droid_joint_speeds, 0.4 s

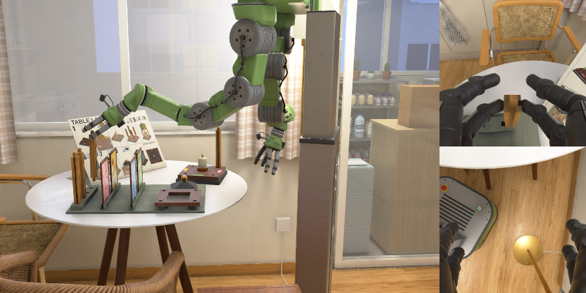R joints 90 -54 57 83 157 119 110, 158 -363 767, 30 18 -94, 52 -86 0, 126, tips 18 -74 147, 18 74 147, -18 74 147, -18 -74 147. L joints -17 10 36 60 -11 -70 145, 740 108 976, 79 20 -57, 25 -97 0, 31, tips 18 24 147, 18 -23 147, -18 -17 146, -18 16 147. Torso joints 738. Base. Camera -265 1619 1295, 30 -93 -21, -95 -30 0

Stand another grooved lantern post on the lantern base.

[0.00, 0.00, 0.00, 0.00, 0.00, 0.00, 0.00, 0.00, 0.000, 0.000, 0.000, 0.000, 0.000, 0.000, 0.000, 0.000, 0.000, 0.000, 0.000, 0.000, -0.16, -0.10, 0.08, 0.08, 0.38, 0.17, -0.60, 0.75, 0.000, 0.000, 0.000, 0.000, 0.000, 0.000, 0.000, 0.000, 0.000, 0.000, 0.000, 0.000, 0.000, 0.000, 0.000, 0.000]
